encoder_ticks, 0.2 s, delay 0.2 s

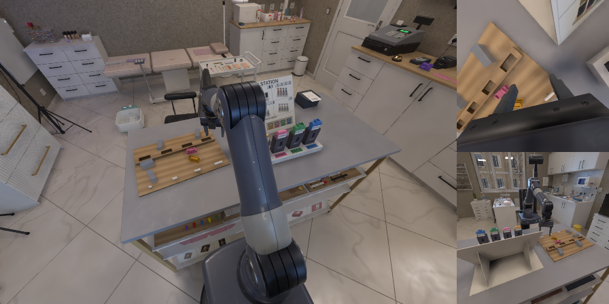R joints 0 50 59 -3 66 26, 650 -13 1001, 9 -5 -99, -42 -91 0, 68. Torso joints 551. Base. Head -18 48. Camera 17 128 1575, 64 -21 -74, -32 -95 0
2051,2620,2716,2016,2796,2341,68,551,0,0,2048,1838,2590

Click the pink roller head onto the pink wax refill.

1951,2717,2607,2040,2852,2225,68,551,0,0,2048,1838,2590
